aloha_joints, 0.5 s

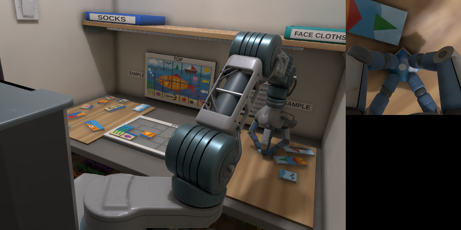R joints 58 -49 39 76 0 65 -98, 607 -217 30, 0 0 -100, 2 100 0, 28, tips 0 -25 154, 24 0 155, 0 22 154, -23 0 155. Torso joints 538. Base. Camera -268 -282 455, 83 42 -37, 47 -88 6
[1.018, -0.855, 0.677, 1.334, -0.001, 1.132, -1.710, 0.17, 0.000, -0.025, 0.154, 0.024, 0.000, 0.155, 0.000, 0.022, 0.154, -0.023, 0.000, 0.155, 0.538, 0.000, 0.000, 0.000]

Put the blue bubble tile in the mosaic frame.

[1.004, -0.845, 0.640, 1.323, -0.002, 1.181, -1.687, 0.08, 0.000, -0.016, 0.150, 0.006, 0.000, 0.146, 0.000, 0.005, 0.147, -0.005, 0.000, 0.146, 0.538, 0.000, 0.000, 0.000]
